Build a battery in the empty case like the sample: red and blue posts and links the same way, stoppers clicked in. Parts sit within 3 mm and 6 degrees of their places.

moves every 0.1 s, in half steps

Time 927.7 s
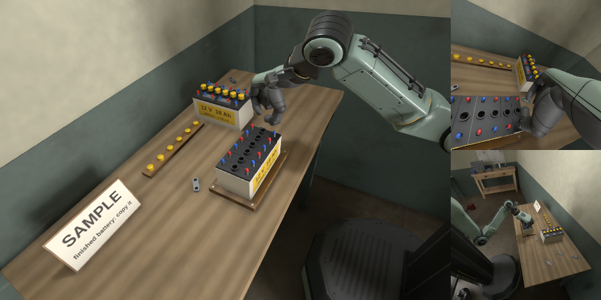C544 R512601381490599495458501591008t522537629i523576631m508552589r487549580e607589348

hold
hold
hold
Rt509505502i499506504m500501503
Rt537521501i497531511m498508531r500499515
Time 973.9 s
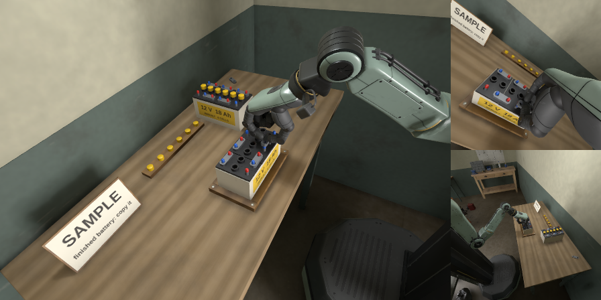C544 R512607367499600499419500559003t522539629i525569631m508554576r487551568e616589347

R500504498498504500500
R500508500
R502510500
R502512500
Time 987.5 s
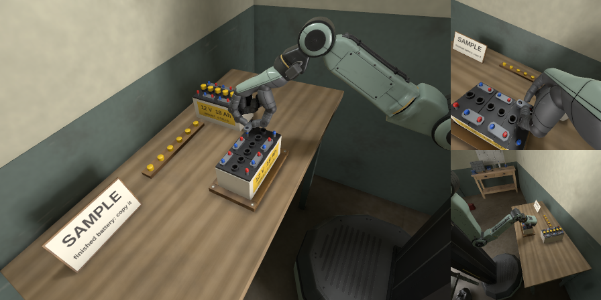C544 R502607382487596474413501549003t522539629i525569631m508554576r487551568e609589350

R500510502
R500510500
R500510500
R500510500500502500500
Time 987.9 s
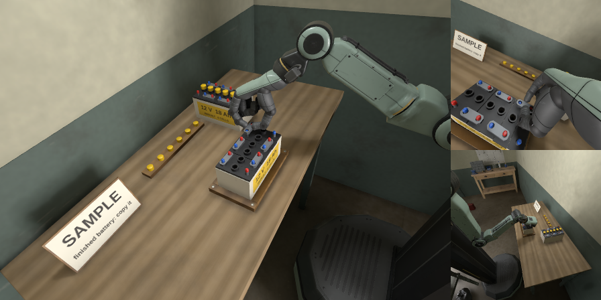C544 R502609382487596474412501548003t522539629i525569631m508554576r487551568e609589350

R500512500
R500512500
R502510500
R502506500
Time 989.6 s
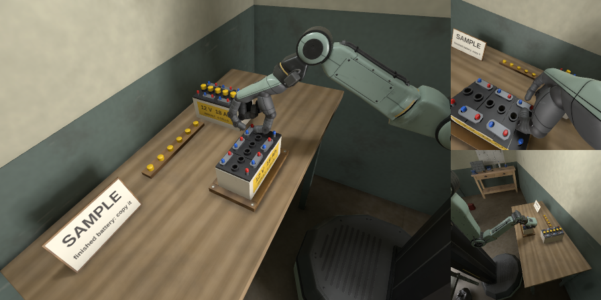C544 R502612382486595473413501549012t523533628i525575631m508554576r487551568e610589350

R500480500t500495500i499505499m500499506r500498506
R491466502502500498500t500498500m500500507r500497508
R467468509505500497500t500502500i499502500m500500507r500498508
R438480519507500495500t499504500m499500507r500499506
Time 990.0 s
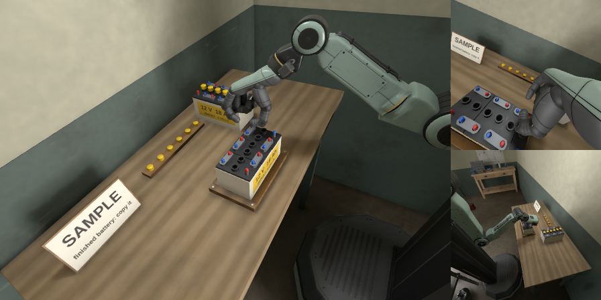C544 R498606384487596475413501549016t523531629i524579631m508553584r487548577e605589352

R412502528512502492500m499499506
R395522532516502493500t500502500m500499504
R388534535518502494500
R388540533516502493500
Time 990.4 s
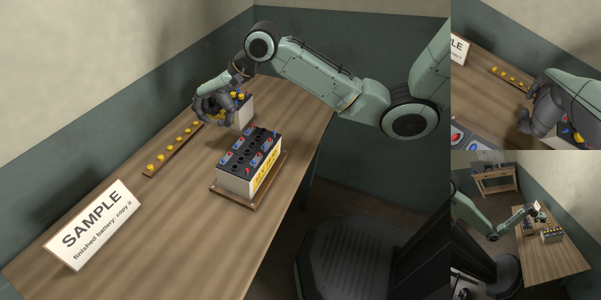C544 R475611391493599486414501551013t522534629i524579631m508552589r487548579e585587360

R393542532516502493500
R399544531516502493500
R408544529515502495500
R419540525513500497500
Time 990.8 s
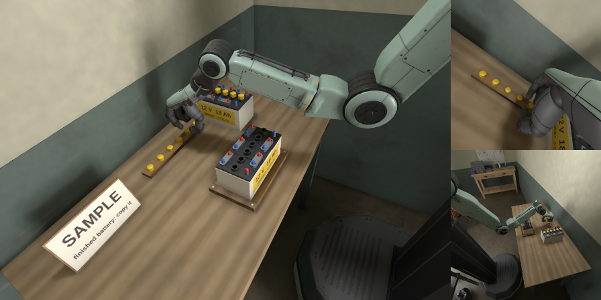C544 R454621398499600496414502551013t522534629i524579631m508552589r487548579e565581365

R441530518511500498500
R462520512
R484510507504502501500
hold
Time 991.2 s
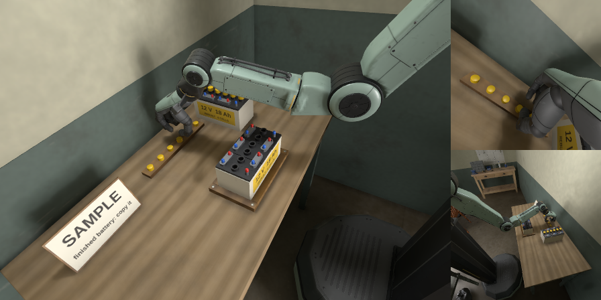C544 R447624401501600500415501552013t522534629i524579631m508552589r487548579e557576366

hold
hold
hold
R500510500
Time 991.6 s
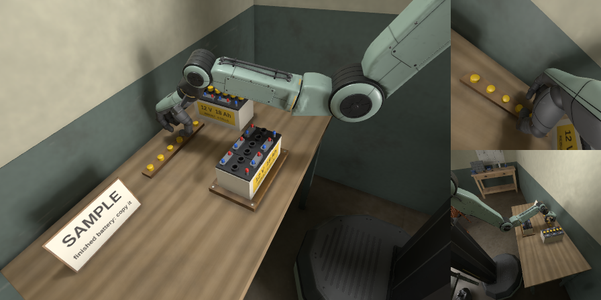C544 R447624401500600500415500552013t522534629i524579631m508552589r487548579e557577366

R500518500
R500524500500498502500
R500524500
R500520500
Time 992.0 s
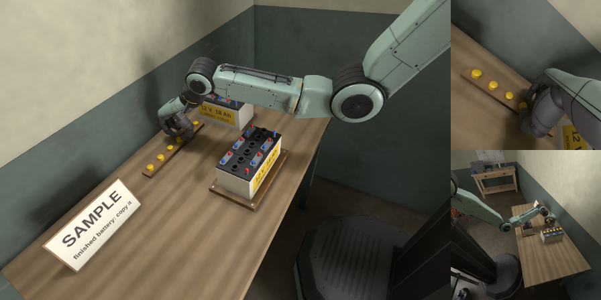C544 R447630401500600500414500551013t522534629i524579631m508552589r487548579e558577366

R500512500
R500506500
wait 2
Rt500501500i500498500
Rt500504500i500495500
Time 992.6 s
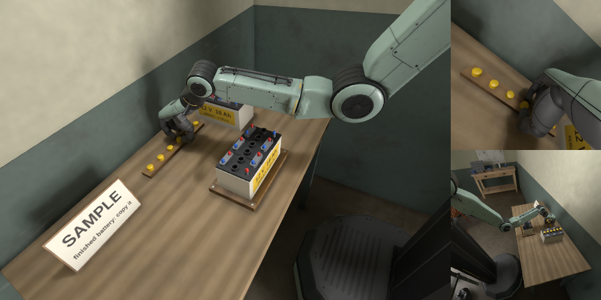C544 R447631401499600500414499551012t522534629i524578631m508552589r487548579e558577366

Rt500504500i501495500
Rt500504500i501494500
Ri501494500
Rt500502500i500495500
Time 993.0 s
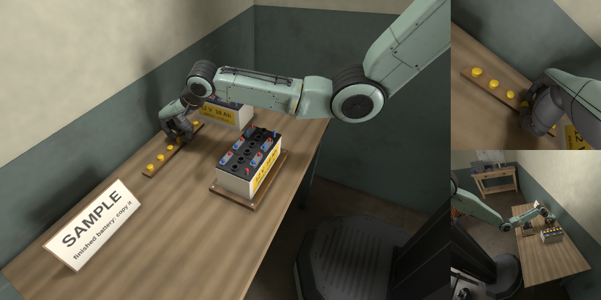C544 R447631401499600500414499551004t523538629i524571631m508552589r487548579e558577366

Rt500498499i500499499
R500502500t500500498i500498498
R500500500t500502498i500497498m500500497r500501497
R500484498m500500496r500500496
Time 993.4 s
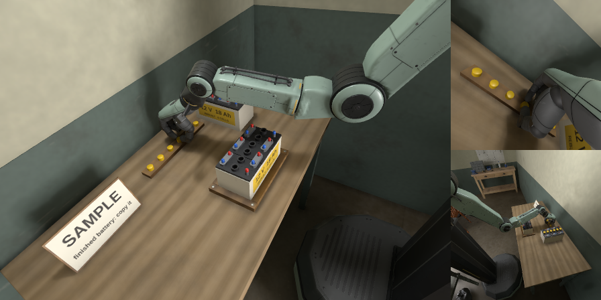C544 R447631401499600500414499551004t522537628i524570630m508552589r487548579e558577366

R505466495t501504499i501495498m500500496
R519450478t500505499i501494498m500500496r500500497
R538440457i501495498m500500496r500500497
R555438438500502498500t500504498m500500496r500500497
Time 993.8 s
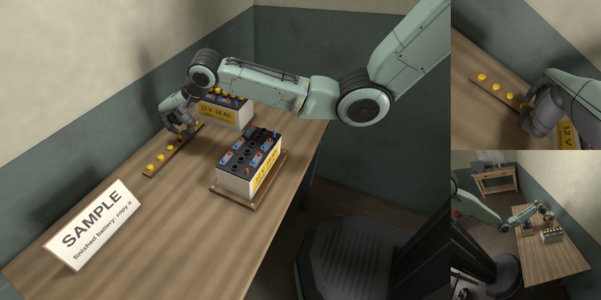C544 R450623397499600500414499551004t522537629i524569631m508552583r487548574e562579363

R565440428t501505498m500500496r500501497
R569444421i501495498m500500496r500501497
R572450418498502498500t501506497r500501497
R574456416t501507497i501494497m500501498
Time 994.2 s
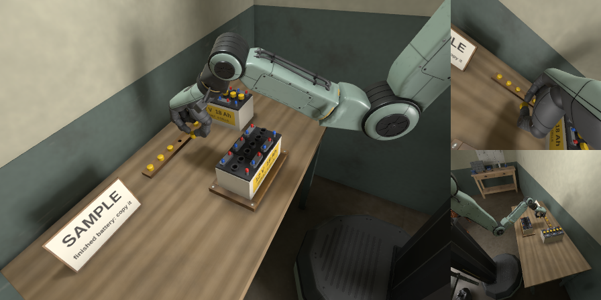C544 R466608379499600501415499553004t522537629i525569631m508553578r487549570e573584357

R574460414t500508497i501493497m500501498r500501498
R577466413m500501498r500502498
R576476414498502498500
R569492421
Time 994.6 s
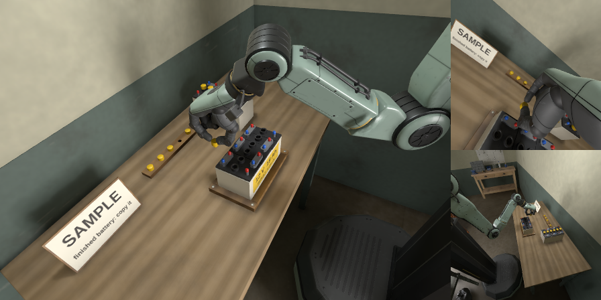C544 R482601361499600501416499554005t522538629i524569631m508554576r487551567e585587352

R558506433
R538518457
R519524480
R506518493t501506497i501494497
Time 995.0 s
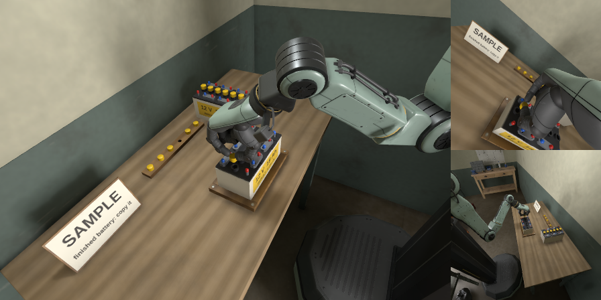C544 R491604350500600501416499554005t522538629i524569631m508554575r487552567e593588351

R500506498498500498500t501505498i501496498m500500501
Rt501504498m500500502r500499502
Rm500499503r500499503
Rm500499503r500499503
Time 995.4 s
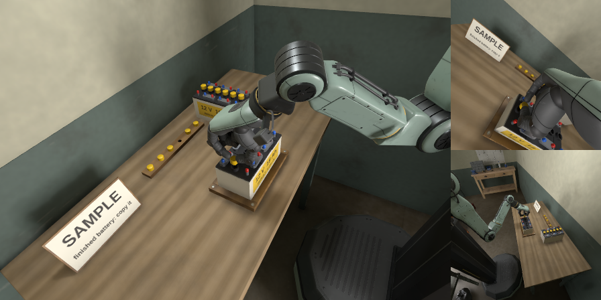C544 R491604350501600500416500554004t522538629i525569631m508553577r487551569e593588351

Rm500500503
hold
hold
R500502500
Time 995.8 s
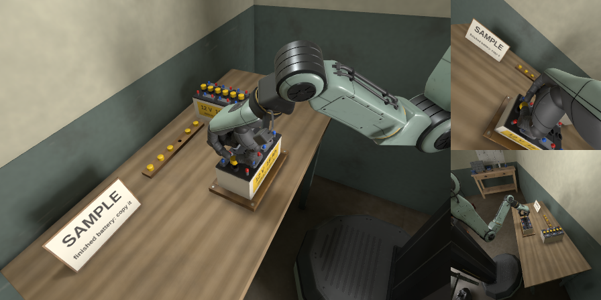C544 R491604350501600500416500554004t522538629i525569631m508553580r487550571e593588351

R500506502
R500508502
R500506500
R500508500
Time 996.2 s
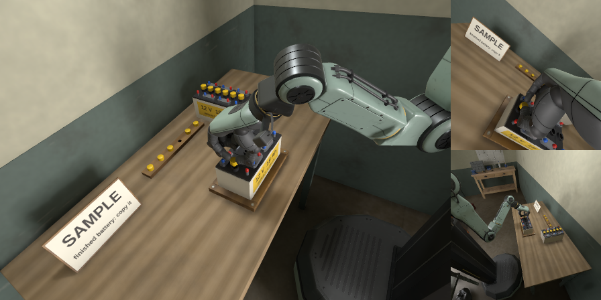C544 R491606350500600500416500554004t522538629i525569631m508553580r487550571e594588351

R500510500
R500512500
R500510500
R500506500500500502500
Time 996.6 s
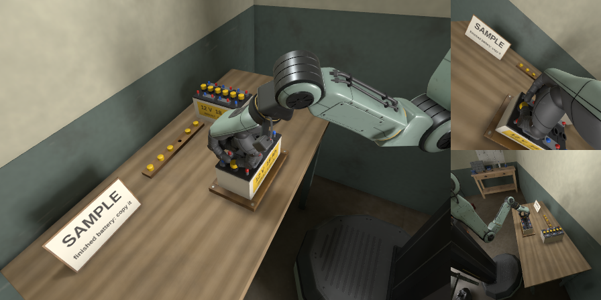C544 R491608350500600500416500554004t522538629i525569631m508553580r487550571e595588351

R500504500
R502506498
hold
R500504500r500500501
Rt501505499i501495498m500500499
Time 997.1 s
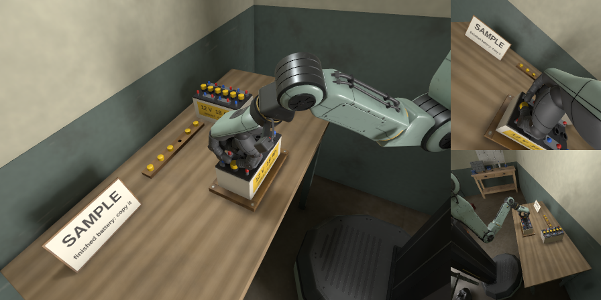C544 R491609350500600500416500554005t522537629i525569631m508553580r487550571e596588351

R500504500t501506498m500500498r500500499
Rt501507498i501493497m500500497r500501498
R500508500t502514494i502487493m500500499r500500499
R500514500t503523488i504479486m500500501
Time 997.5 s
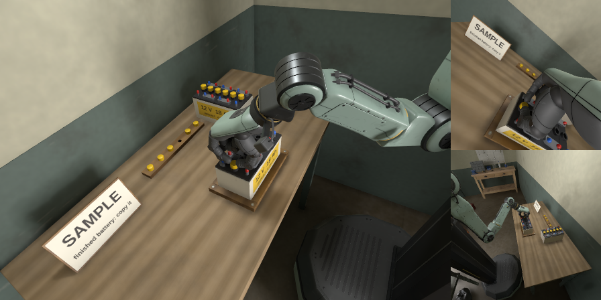C544 R491609350499600500416500554004t522537629i525569631m508553578r487551570e596588351

R500520500t504528484i506475482m499500500r500500499
R500524500m500500499
R500528500m500500498r499501498
R500528500
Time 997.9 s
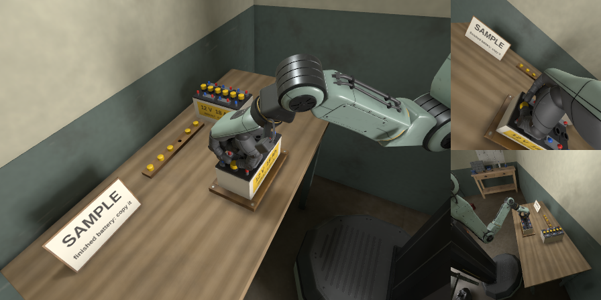C544 R491609350498600499416499554005t522538628i524569631m508553577r486551569e596588351

R500530500i506474483m500501498
hold
hold
R498502500t502519491i504482490
Rt501505498i501495498
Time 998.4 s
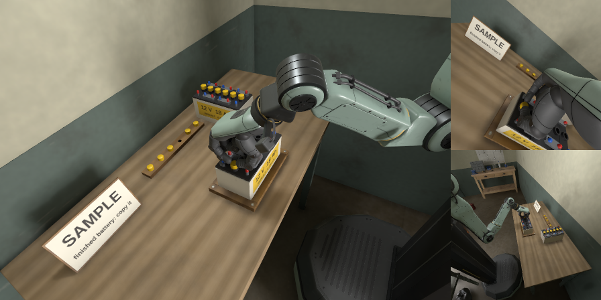C544 R491609350499600499416500554005t522538629i524569631m508554576r486551568e596589351

R498504500t500499499i500500499m500500501
Ri500501499
Rt500498500i500502500
R500502500
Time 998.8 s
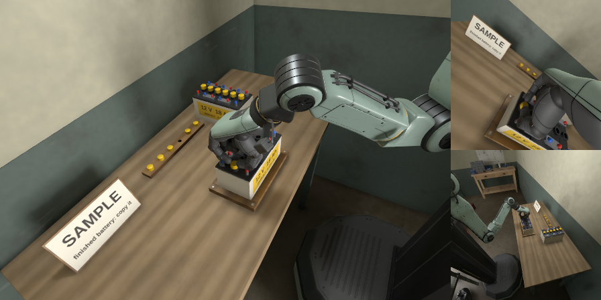C544 R491609350500600500416500554007t522536628i524570630m508554576r486551568e596589351

Rt500497500i499504500
Rm500499500r500500501
R498490500t500498500i499504500m500499502r500499502
R496476501t500498500i499506500m500499506r500498506
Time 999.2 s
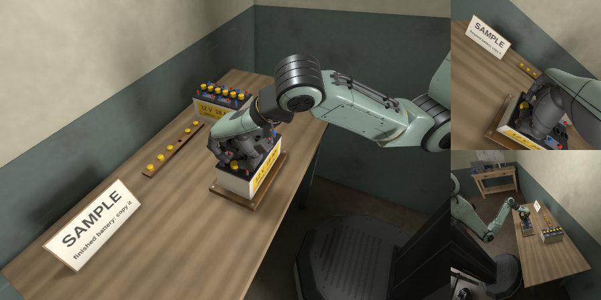C544 R491609350500600500416500554011t522533628i524574630m508554577r486551569e595588351

R478474507t500500501m500500507r500499506
R448484515t500501500m500500507r501499507
R417500523500498498500m500500506r501499506
R393514532t500501500m500499505
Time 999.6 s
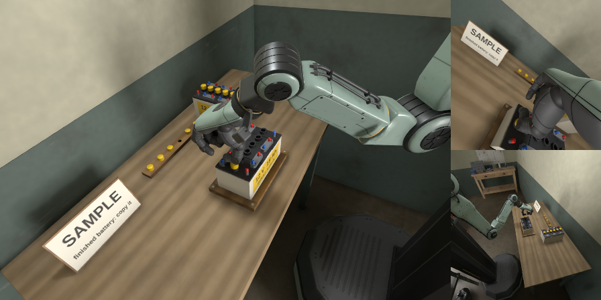C544 R480605353500600500415501553013t522533628i523579630m508553586r487549577e584587350

R379524537
R376530540502498502500m500500502
R382532542
R393534540
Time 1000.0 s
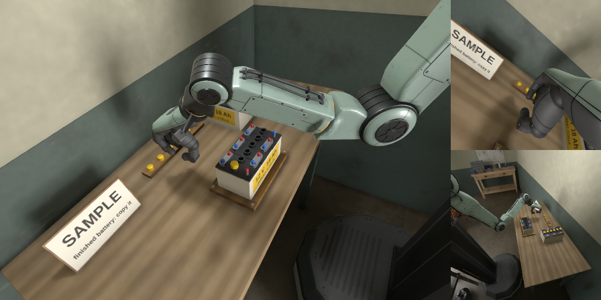C544 R454611362501600500415501552013t522534629i523579630m508553589r487549579e563580352

R402536538r500500501
R411538533499498504500
R419540533
R441536526
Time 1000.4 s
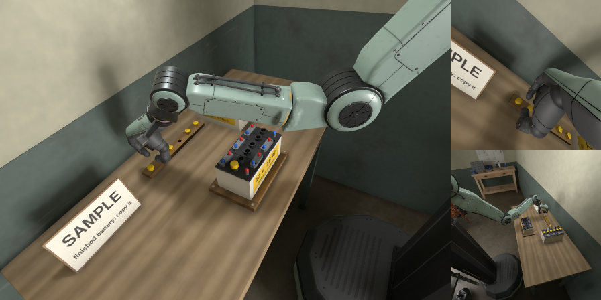C544 R434620370501600500414501552013t522534629i523579630m508553589r487549580e547572355

R464530515502500502500
R485520505
hold
R500502500
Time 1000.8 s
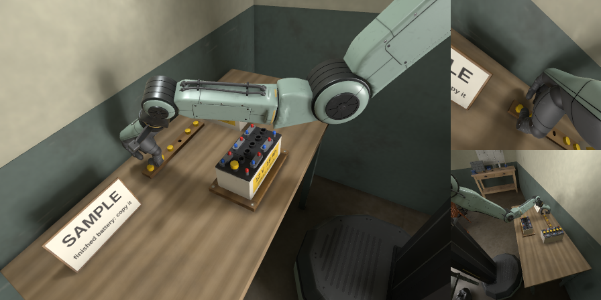C544 R429624372501600500414501552013t522534629i523579630m508553589r487549580e543569356

hold
hold
hold
R500508500
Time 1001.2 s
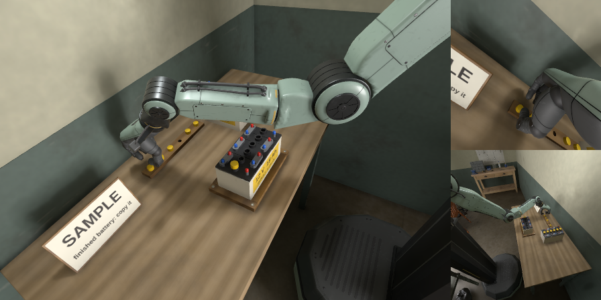C544 R429624372500600500414500552013t522534629i523579630m508553589r487549580e543569356

R500516502
R500522502
R500524502
R500520500500500502500
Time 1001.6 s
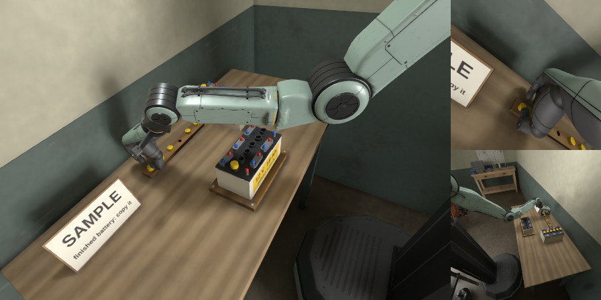C544 R429629372500600500414500552013t522534629i523579630m508553589r487549580e543569356

R502514500
R502508500
hold
hold
Rt500501500i500498500
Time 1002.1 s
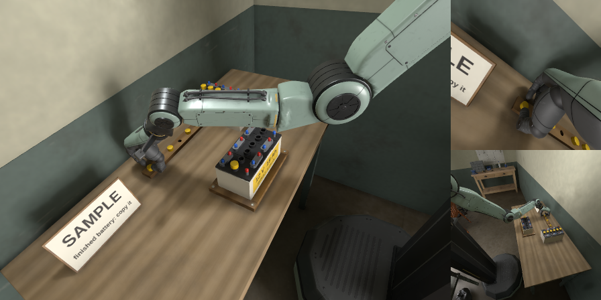C544 R429631372500600500414500552013t522534629i523579630m508553589r487549580e543569356

Rt500505500i500495500
hold
Ri501495500
Ri501495500
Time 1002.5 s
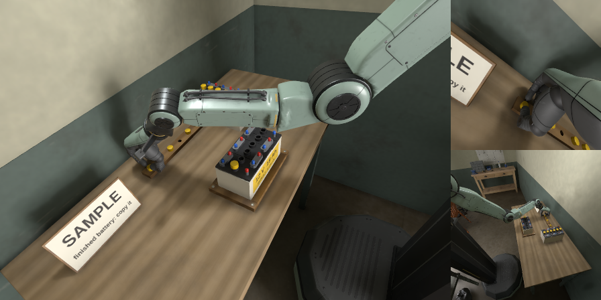C544 R429631372500600500414500552006t522538629i524574631m508553589r487549580e543569356

Rt500501500i501495500
Rt500501500i500495500
Rt500498499i500499499
Rt500501498i500498498m500500498r500500498
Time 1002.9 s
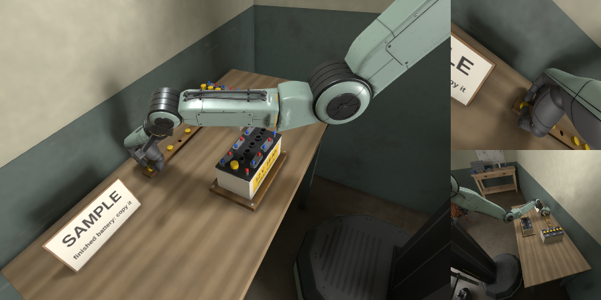C544 R429631372500600500414500552004t522538629i524570631m508553589r487549580e543569356

Rt501503498m500500496r500500496
R500498500t501504499i501496499
R502482500m500500496r500500496
R506466499t500502499i500497499m500500496r500500497
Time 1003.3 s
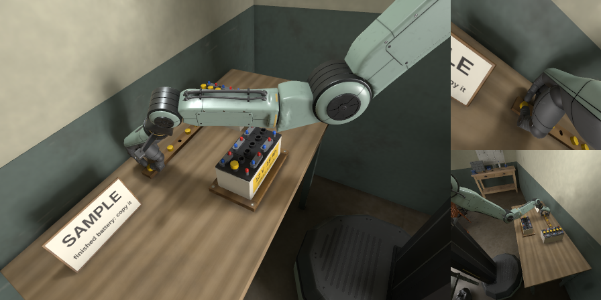C544 R429629372500600500414500552004t522538629i525570631m508553585r487549576e544569356

R526452493m500500496r500500497
R550446488t500503499m500500497r500501497
R567444484t500504499i501496498m500500497
R578448480500502498500m500501497r500501497
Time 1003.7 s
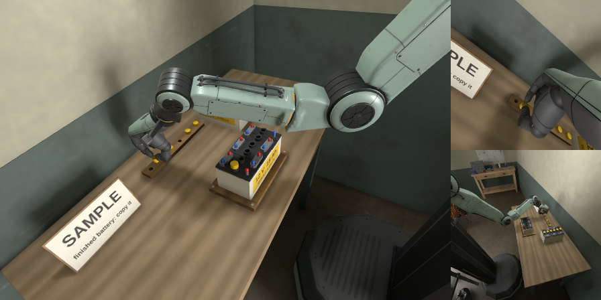C544 R439618370499600500414499552004t522538629i524569631m508553580r487550572e552575355

R587450478t501505498i501495498m500501497r500501497
R595452478t501506497i501495497m500501497
R604456476498502498500r499501498
R608458475t501507497i501493497
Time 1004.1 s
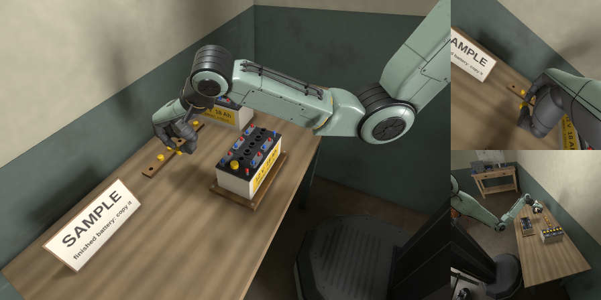C544 R459607365499600500415499553005t522538629i525569631m508554577r487551569e568582353

R612462476m500500499
R612470474
R610480473
R599494477499502496500
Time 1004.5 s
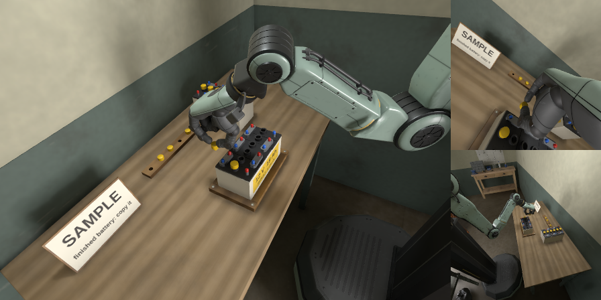C544 R483600359499600500415499553005t522538629i524569631m508554576r486551568e586587352

R578508482
R546522488
R522524495
R506514499
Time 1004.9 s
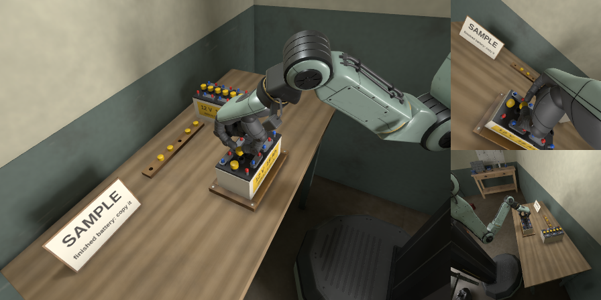C544 R495604356500600500416500554005t522538629i524569631m508554576r486551568e597589352

R500504500
hold
hold
hold
R500502500
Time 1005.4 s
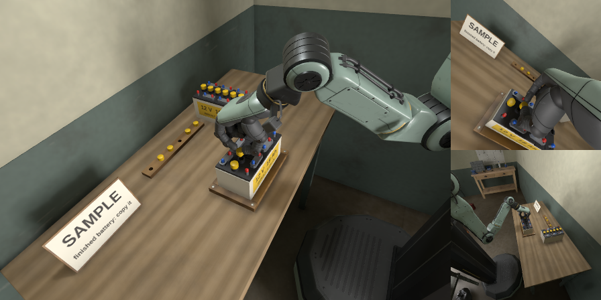C544 R495604356500600500416500554005t522538629i524569631m508554576r486551568e597589352

R500506500
R500508500
R502508500
R502508500
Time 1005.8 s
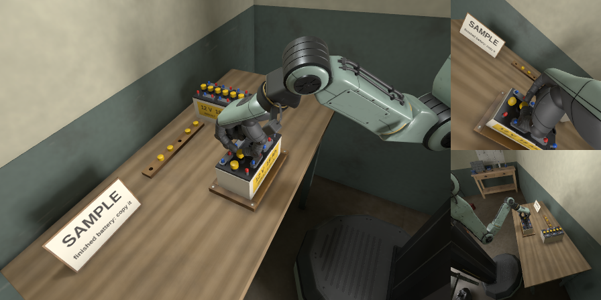C544 R495606356501600500416501554005t522538629i524569631m508554576r486551568e598589352

R500510500
R500510500
R500510500
R500506500
